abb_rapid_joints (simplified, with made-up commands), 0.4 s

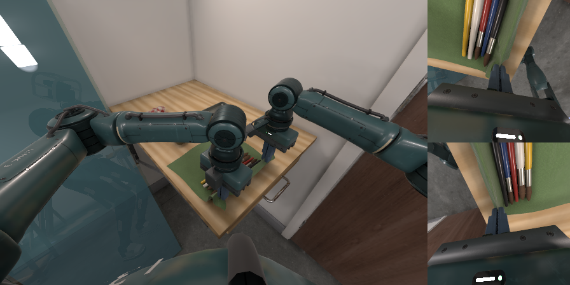R joints 77 27 -74 90 78 -100 -76, 489 -103 868, -1 0 -100, 69 73 -1, 2. L joints 79 20 -82 115 83 -98 57, 343 20 869, -1 0 -100, -59 -81 1, 2. Torso joints 315. Base. Head 8 42. Camera 112 11 1250, 74 10 -67, 14 -99 0
T_ROB_R: MoveAbsJ [76.5,26.6,-73.9,90.1,78.1,-100.2,-75.7], v10, fine, tool0;
T_ROB_R: g_MoveTo 1.8;
T_ROB_L: MoveAbsJ [78.8,20.2,-81.5,114.8,82.9,-98.5,57.2], v10, fine, tool0;
T_ROB_L: g_MoveTo 1.8;
Set_torso [314.8];
Set_base [0.0,0.0,0.0];
Set_head [7.9,41.9];

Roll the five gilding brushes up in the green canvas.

T_ROB_R: MoveAbsJ [78.2,22.8,-74.1,84.7,77.9,-100.3,-80.8], v60, fine, tool0;
T_ROB_R: g_MoveTo 0.1;
T_ROB_L: MoveAbsJ [79.7,23.2,-80.4,114.2,84.1,-98.8,50.0], v60, fine, tool0;
T_ROB_L: g_MoveTo 0.0;
